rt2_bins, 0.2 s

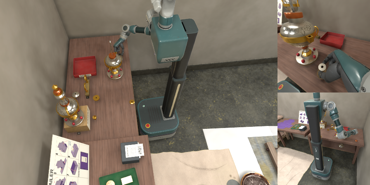R 302 -360 795, -6 57 -82, 99 12 1, 12, tips 15 28 124, 16 66 125, 6 44 65, -10 41 57, -21 40 52. Base. Camera 345 866 2165, -9 -51 -86, -99 17 0

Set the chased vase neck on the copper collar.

0 133 125 161 128 128 133 255 128 128 128 128 128 128 128 129 127 127 129 127 128 128 128 128 128 128
